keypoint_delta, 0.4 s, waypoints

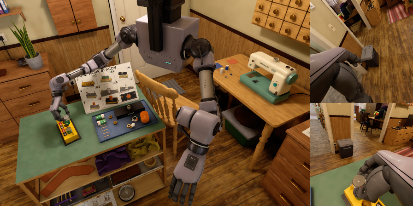R -605 883 932, 44 87 -21, -41 -2 -91, 26, tips 14 25 124, 22 66 126, 5 67 125, -12 43 55, -28 40 51. L 59 656 354, 0 100 0, 57 0 82, 96, tips 15 12 123, 26 -105 124, 5 -106 125, -16 -106 122, -40 -102 103. Base. Camera 1050, -3 65 76, 100 5 0

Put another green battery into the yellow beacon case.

R459555532518477455522478486t503523493i499486496m500492497r500500500l500500500 L500500500 B500500500
